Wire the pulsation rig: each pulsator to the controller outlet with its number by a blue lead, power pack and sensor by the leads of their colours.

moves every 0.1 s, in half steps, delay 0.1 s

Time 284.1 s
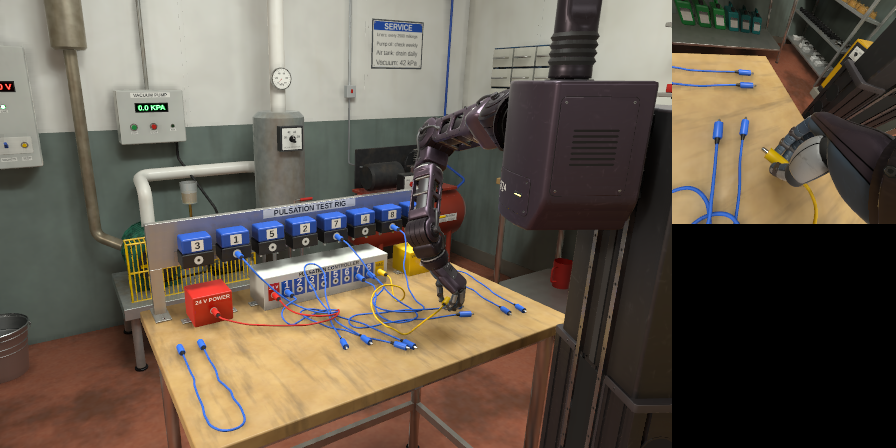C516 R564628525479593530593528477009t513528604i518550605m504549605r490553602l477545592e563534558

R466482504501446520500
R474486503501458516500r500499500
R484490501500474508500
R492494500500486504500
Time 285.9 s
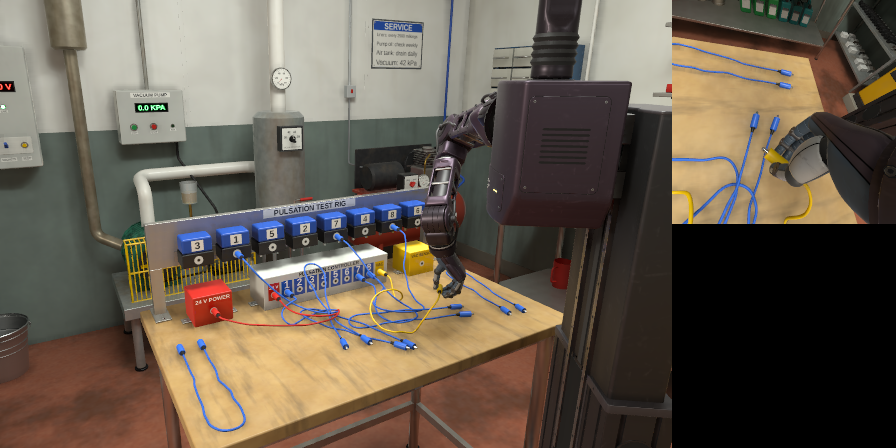C516 R568625536468590529592537485009t513528604i518550605m504549605r490552602l477545592e581532567

B518492425
B520491420
B520491419
B520491419
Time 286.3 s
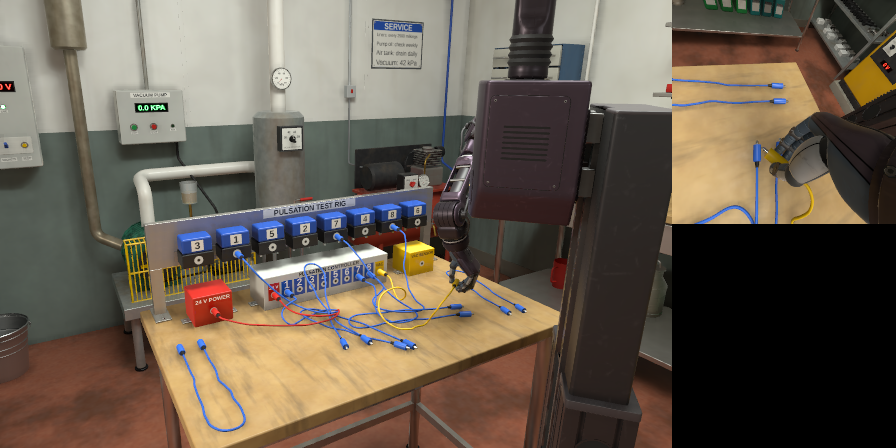C516 R582625544476590535586537464009t513528604i518550605m504549605r490552602l477545592e602532571

B519492422
B519492425
B518493430
B517493435
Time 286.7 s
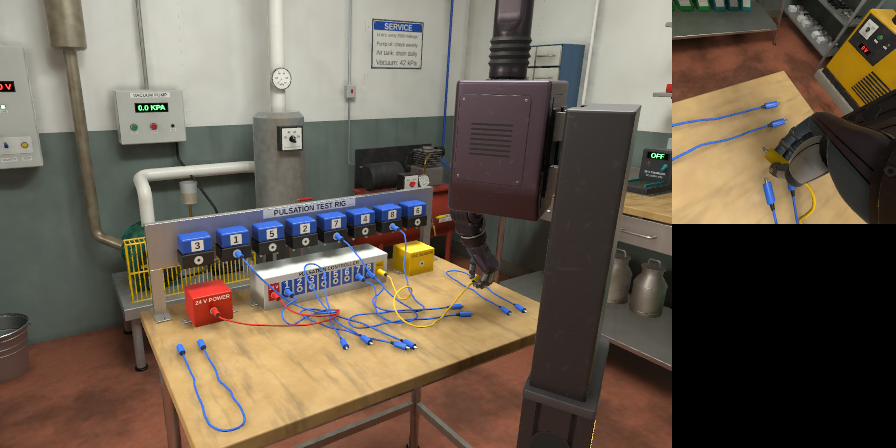C516 R596625549484590540575537446009t513528604i518550605m504549605r490552602l477545592e622532571

B514494444
B511495454
B509496464
B507498474
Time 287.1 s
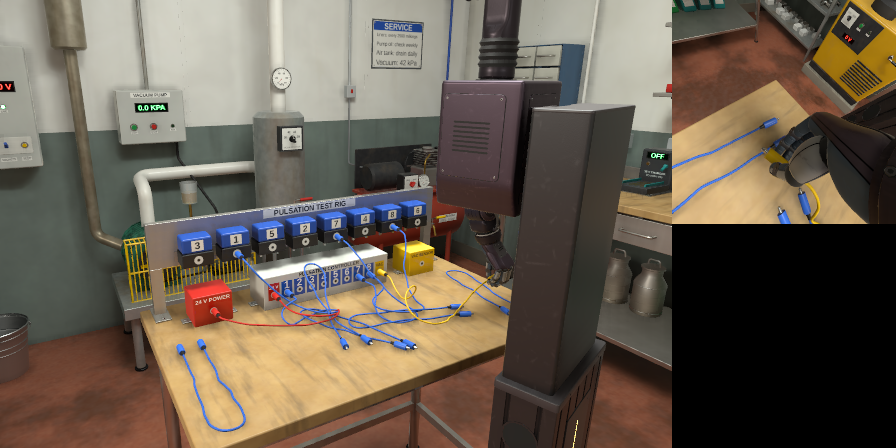C516 R606625551490590542567537436009t513528604i518550605m504549605r490552602l477545592e635532569

B504499485
hold
hold
hold
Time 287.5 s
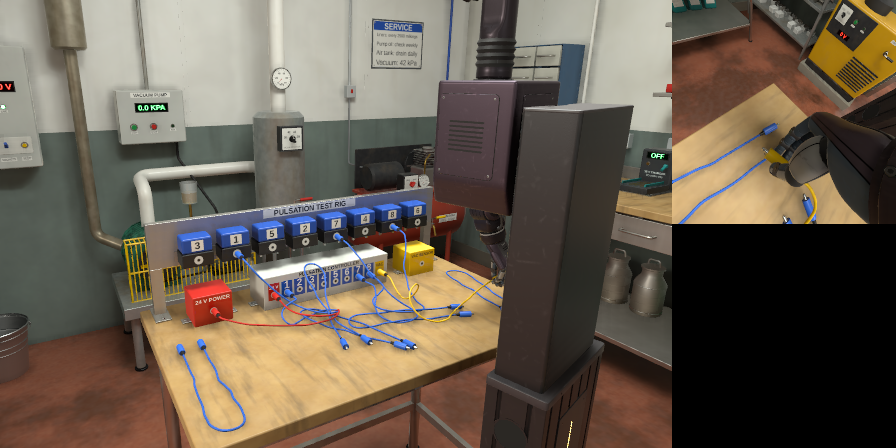C516 R608625551491590542565537434009t513528604i518550605m504549605r490552602l477545592e637533568

hold
hold
R496500502500496500500
R495500503500490500500
R490502512500478500500
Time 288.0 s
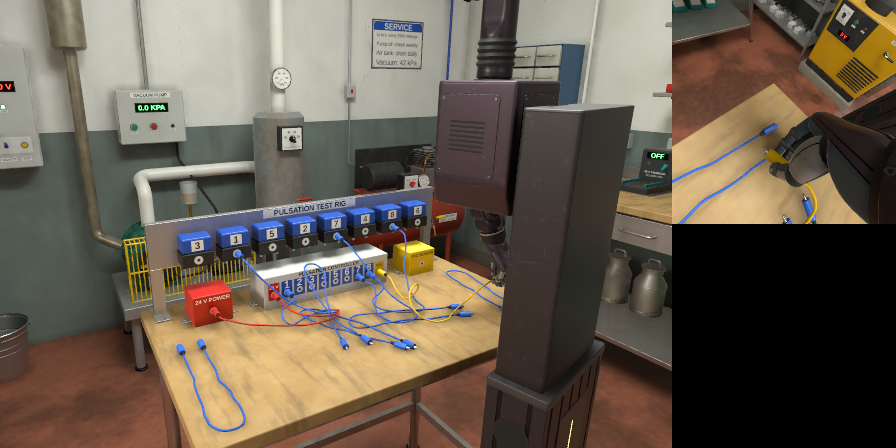C516 R608625551490590542567537435009t513528604i518550605m504549605r490552602l477545592e637533569

R485504521499464502500
R476508532497450503500
R473508540496438502500
R469508544497430500500
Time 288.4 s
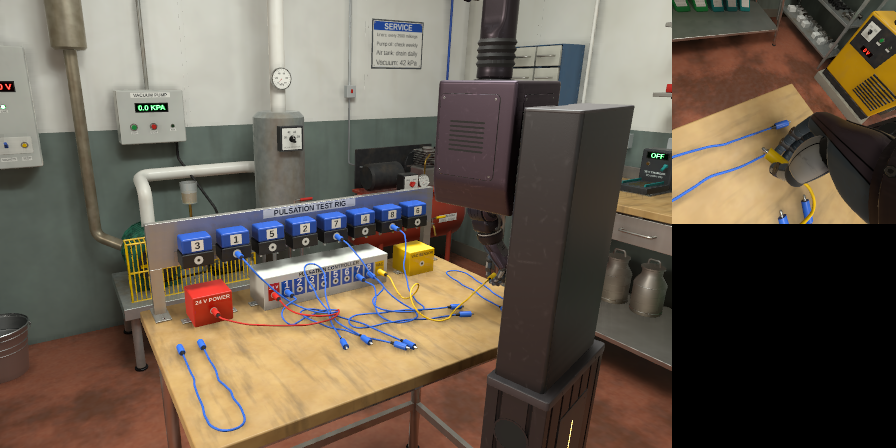C516 R604626557477591535582537457009t513528604i518550605m504549605r490552602l477545592e635533569

R468510546497426500500
R468510546497426500500
R466510547497426500500
R465512549497432500500t502513496r500499500e487494510
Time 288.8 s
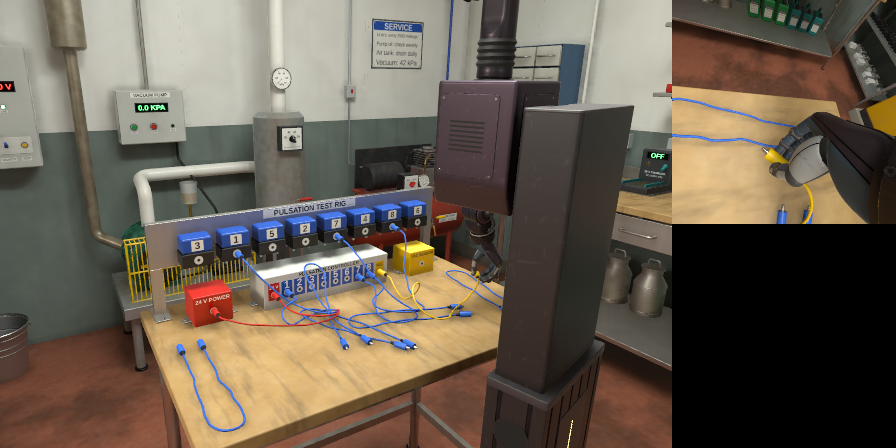C516 R597628566463591517593537504009t513528604i518550605m504549605r490552602l477545592e633533571

R464514553497438500500t502512497e481494513
R459520562497450500500
R456526570498464499500r500499500
R457526571498480499500t501513496m500495498
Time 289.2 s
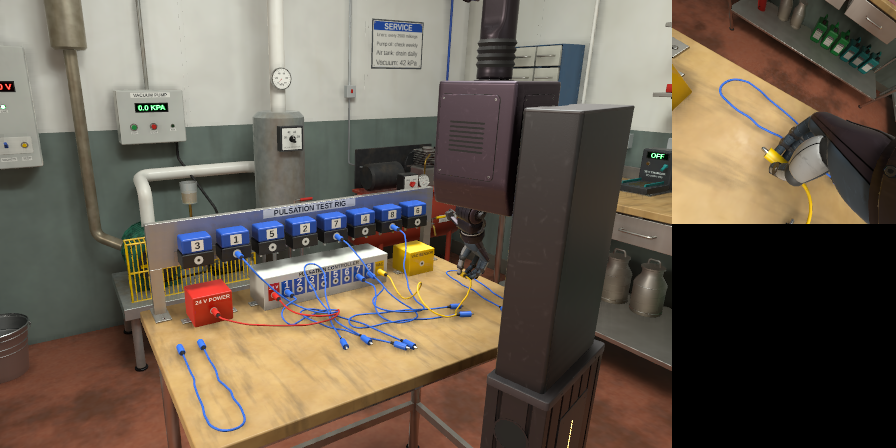C516 R589632578460591498584538540009t513527605i518550605m504549605r490551602l477545592e627533574

R461524566t501515495i499491497r500499500
R468516552t501516494i499490497m500494498r500498500
R478510536t501517493m500494497
R489504520t501514495
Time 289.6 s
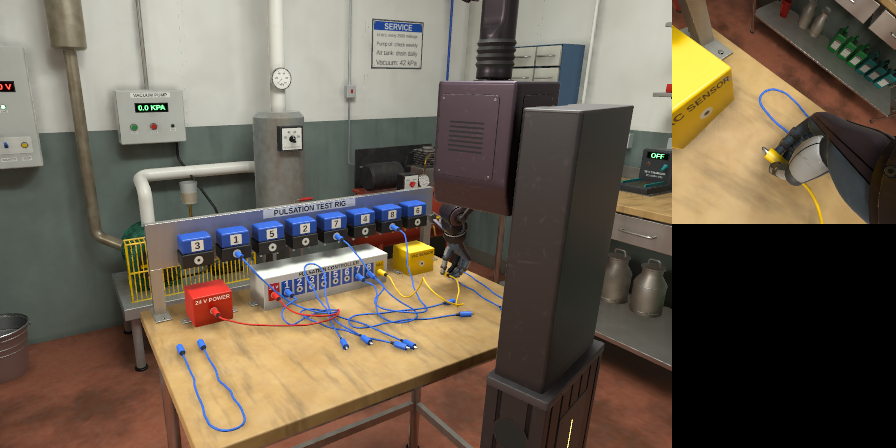C516 R581637591460592495581538544009t513528604i517550606m503549606r490549602l477545592e620536577

R494500508t500511497i500491497m501495498r500499500
hold
hold
Ri500492497r500499500
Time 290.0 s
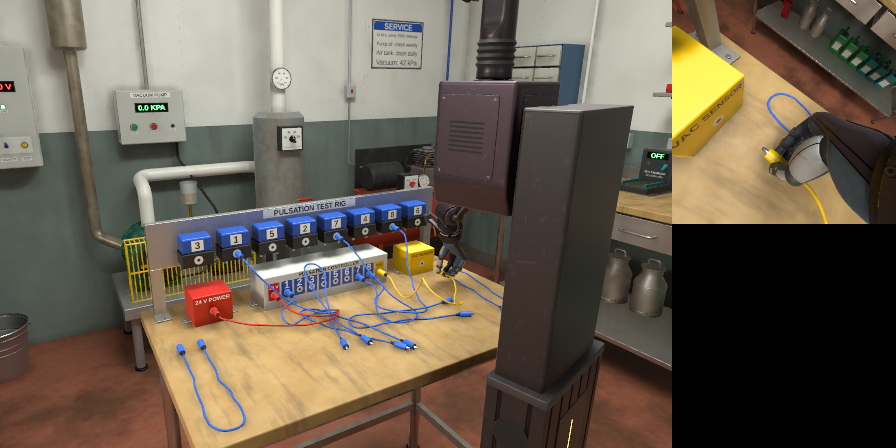C516 R580637593460592495581538544009t513527605i517550606m504549606r490548602l477545592e619536577

hold
hold
hold
hold
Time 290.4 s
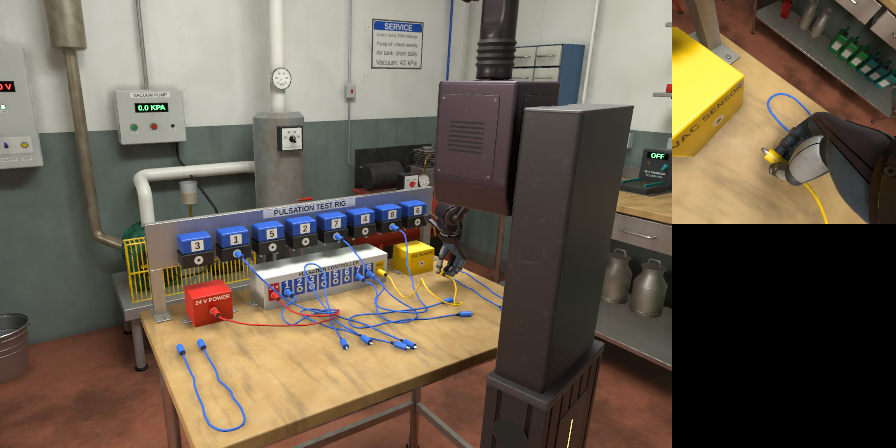C516 R580637593460592496581537544009t513527605i517549605m504549606r490547602l477545592e619536577

R501500498
hold
hold
hold
R496498505503498500500
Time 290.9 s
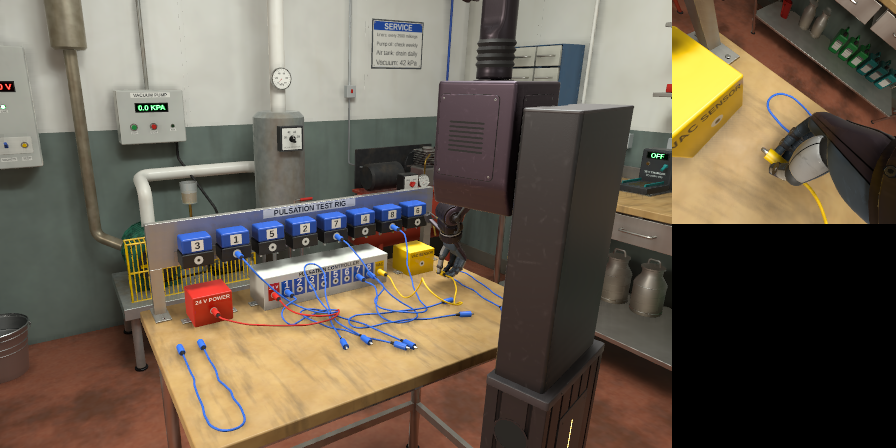C516 R581638593460592495581537544009t513527605i517549605m504549606r490547602l477545592e619536577

R491498511503496500500
R485498524502494501500
R478498536503492503500
R474498541505490504500
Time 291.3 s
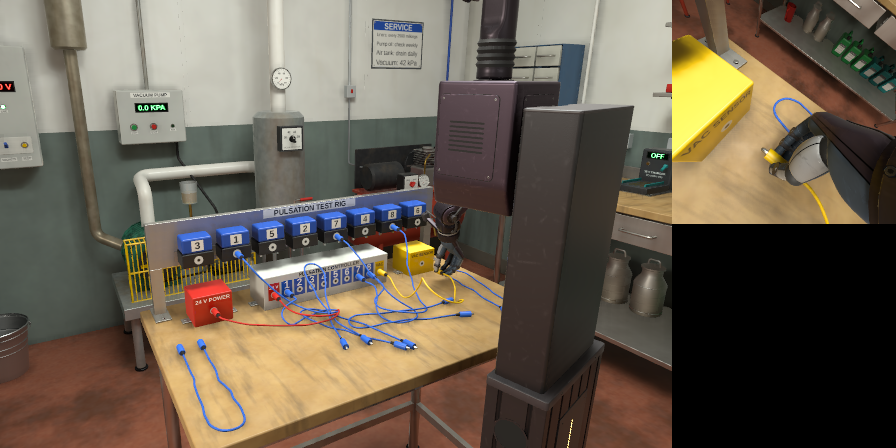C516 R578637598460591495579537548009t513527605i517549605m504549606r490547602l477545592e617536577

R476498542506490502500e475498508
R479498535504492501500
R483498527
R488498518502498501500
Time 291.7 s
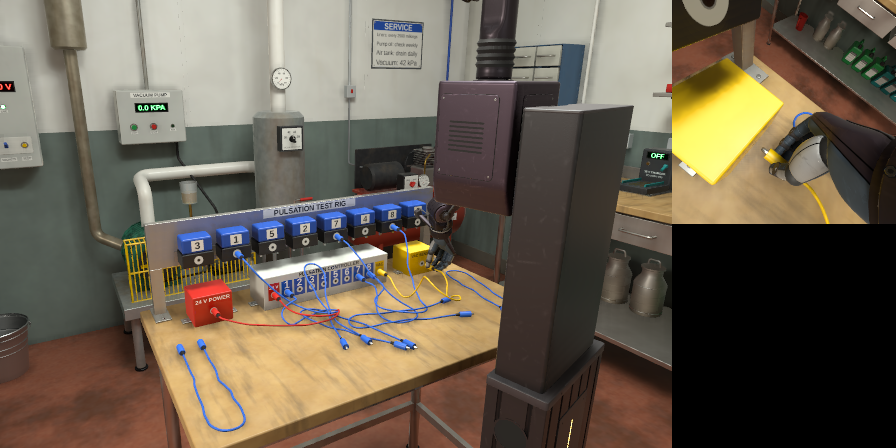C516 R574637606459591496576537554009t513527605i517549605m504549606r490547602l477545592e612536579

R491498514
R494498508
R496498505
Rt501514495r500499500
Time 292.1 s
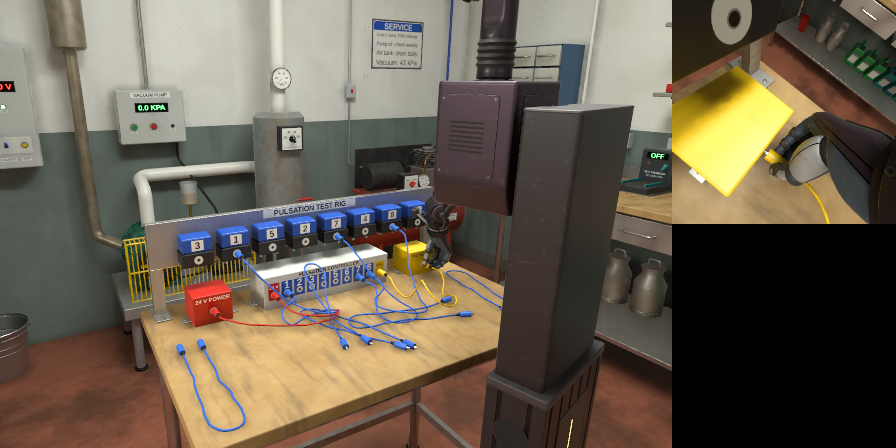C516 R573637608458591496576537554009t512527605i517549605m504549606r490547602l477545592e611537579

Rt502516494i500491497m500495497
Rt502518493m500494497r500498499
Ri500490496
Rt503518494m500493497
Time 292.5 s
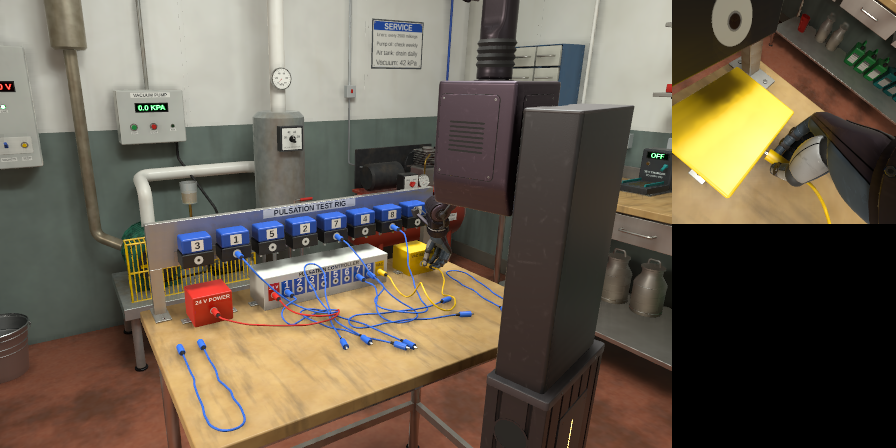C516 R573637608458591496576537554009t512528604i517550606m503549605r490546601l477545592e611537579

R494500501t505528487i499483493m500490495r500498499
Rt506535480i499479490m501488494r500497499
R493500502t506535480
R492500504t506536480i500478490l499499500
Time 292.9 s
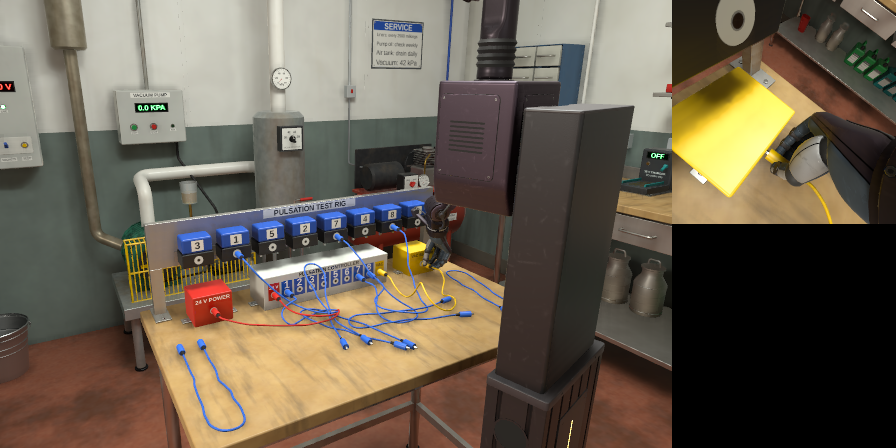C516 R572637608458591496576537554008t512529604i517550605m504549605r489545601l477545592e611537579

R491500505r501497499
R488498508t506536479m500487494l500499500
R484500510
R481500513
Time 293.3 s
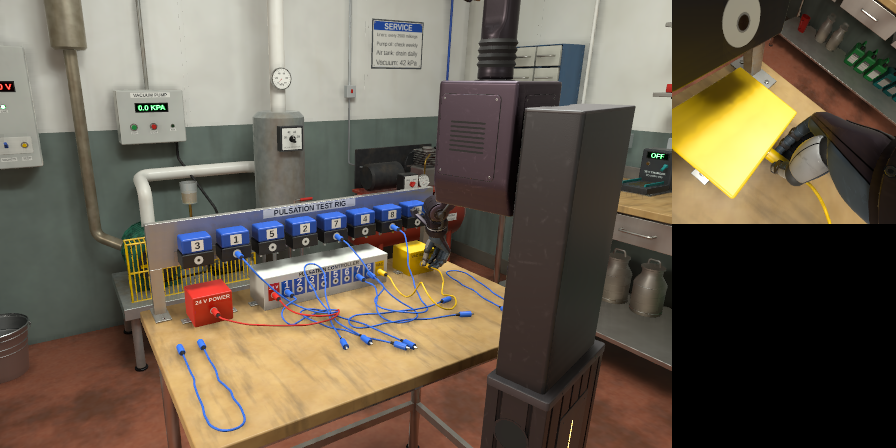C516 R571637609459591496576537554007t512530604i517550606m505549606r490545601l477544592e610537579

R483500512
R483498512
R483500515
hold
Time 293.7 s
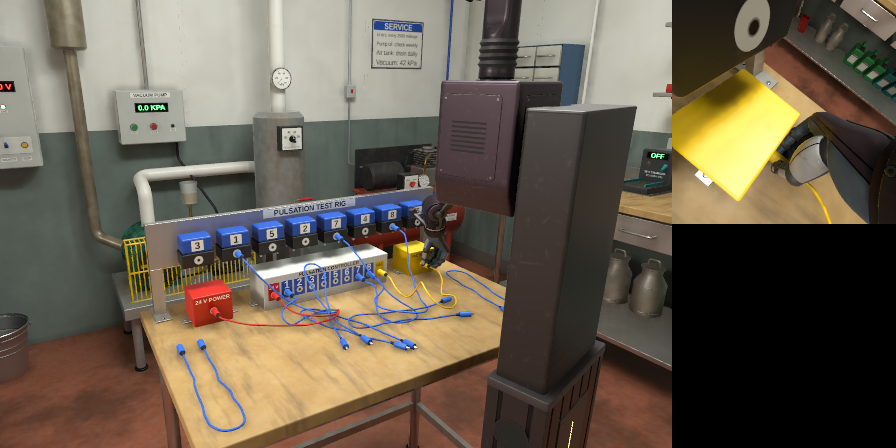C516 R571637609459591495576537554007t511530604i517550606m505549606r490545601l477544592e608538579

R486500514
R486502517
R491500511
R495500503
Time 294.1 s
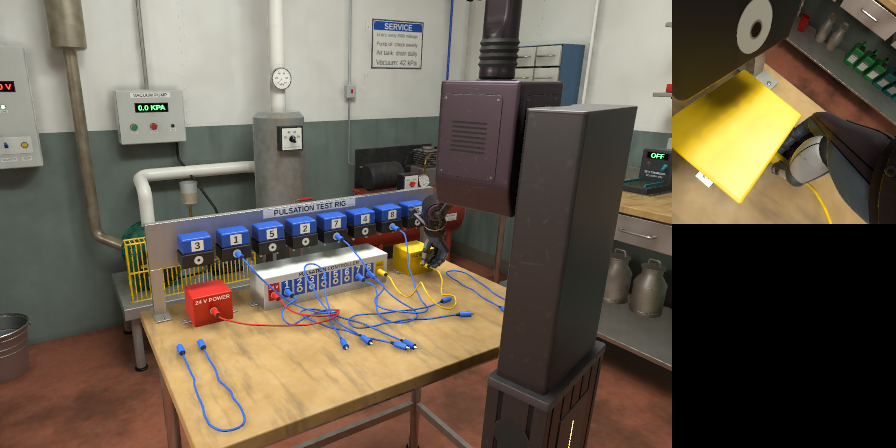C516 R571637609459591495576537554008t511529604i517550606m505549606r490545601l477544592e608538579

R501500496
R503498490
R504498488
Rt505533483i499479491m499487495l500499500
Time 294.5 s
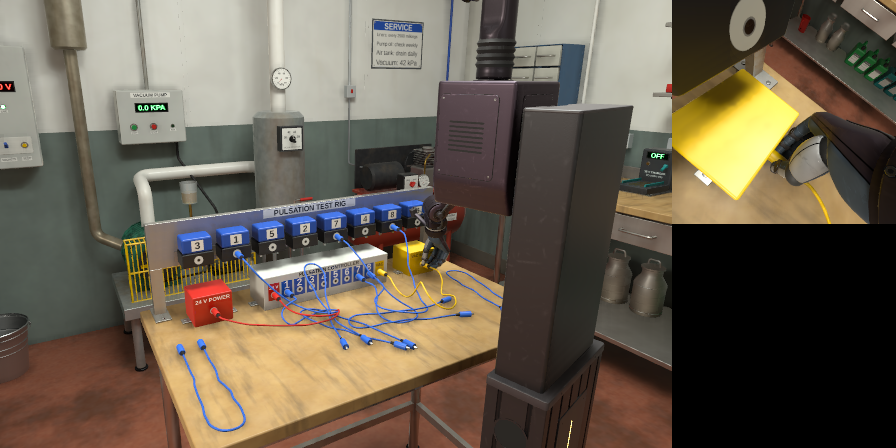C516 R571637609458591496575537554008t513530604i517550606m505549606r490545601l477544592e611537579

Rt504530485i499480492m499488495r500498499
Rt504533482i498478490m499487494
Rt504537478i497475488m499485492r500497499l500499500
hold
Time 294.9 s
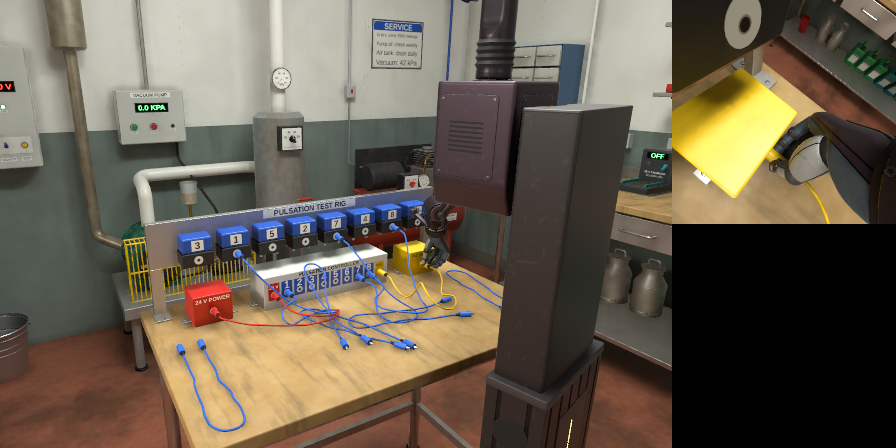C516 R572637608458591496575537554007t514530604i519550606m503549606r490545601l477542592e611537579

R504498493m501485493
hold
R506500492
hold
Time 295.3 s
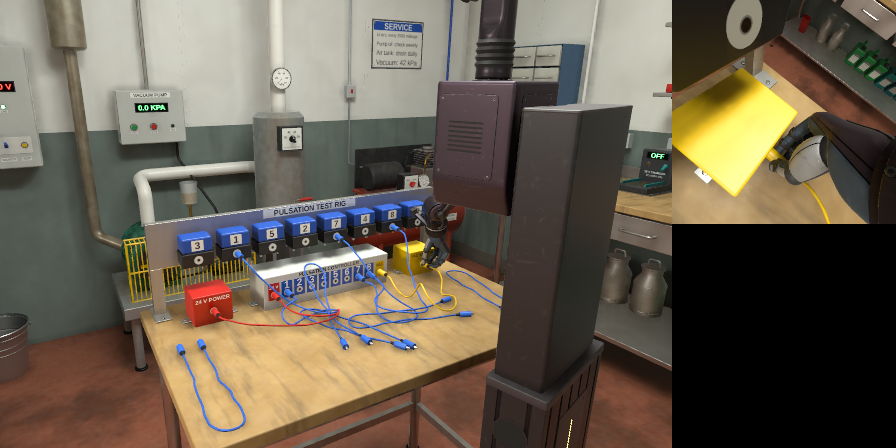C516 R571637608458591496575537554007t515530604i518551606m503548607r490544601l477542592e611537579

hold
R500498497500500500500
hold
hold
hold
